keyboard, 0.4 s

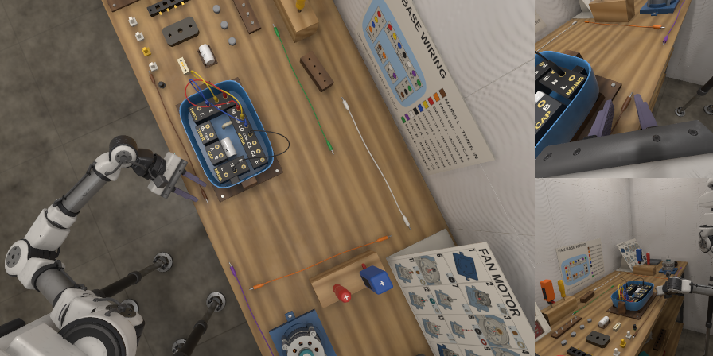R -190 1058 61, 71 58 -40, -48 0 -87, 36. Base. Camera 1943, 0 100 9, 100 0 0

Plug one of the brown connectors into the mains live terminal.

> d8 f15 s6
